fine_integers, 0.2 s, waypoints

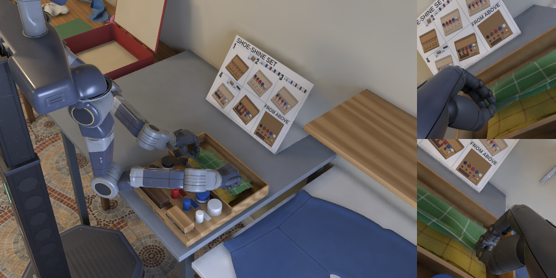R 442 -405 63, 29 8 -95, 95 12 30, 0, tips 16 37 123, 22 45 124, 7 44 124, -10 43 56, -22 42 51. L 428 -214 57, 29 -3 -96, -95 -14 -28, 0, tips 18 -44 122, 23 -57 126, 5 -52 124, -11 -43 56, -22 -42 51. Base. Camera -294 -1252 1290, 45 59 -67, 82 -58 4
44170,-40543,6309,19445,22176,3778,0,1638,3690,12327,2237,4504,12387,696,4441,12432,-1013,4295,5594,-2186,4173,5092,42753,-21385,5719,-22276,19394,-3534,0,1788,-4379,12213,2311,-5666,12577,500,-5212,12372,-1051,-4300,5634,-2211,-4216,5140,0,0,0

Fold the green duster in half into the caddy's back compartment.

43774,-40626,5803,19445,22176,3775,0,1681,5277,11654,1967,3727,12011,538,3716,11951,-1033,4320,5589,-2144,4172,5084,42253,-21456,5247,-22281,19404,-3531,0,1752,-5752,11620,2115,-4520,12146,505,-4652,12069,-1070,-4325,5614,-2174,-4214,5132,5,8,5
